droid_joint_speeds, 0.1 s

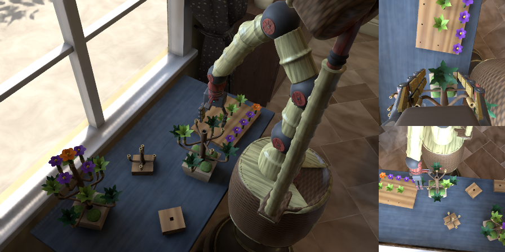R joints 16 -2 37 118 0 27 63, 396 -105 238, 0 0 -100, -98 -18 0, 89. Torso joints 252. Base. Camera -83 839 1390, 36 -56 -75, -82 -56 3

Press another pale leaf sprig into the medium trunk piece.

[0.00, -0.11, -0.10, 0.04, 0.00, 0.17, 0.00, 0.32, 0.000, 0.000, 0.000, 0.00]
